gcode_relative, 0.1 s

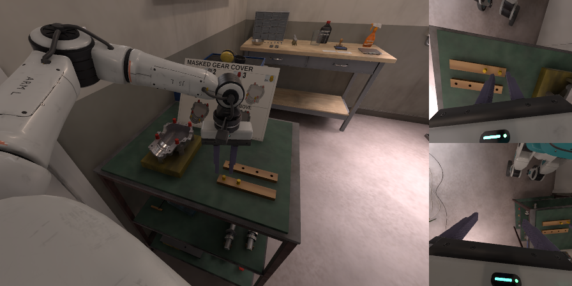R 401 -263 1172, 0 0 -100, 0 100 0, 128. L 457 226 940, -1 0 -100, -53 85 1, 32. Base. Head 34 41. Camera 140 47 1359, 63 43 -65, 56 -83 0

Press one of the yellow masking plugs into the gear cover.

T2 G91 G1 X0.1 Y-0.6 Z-4.4
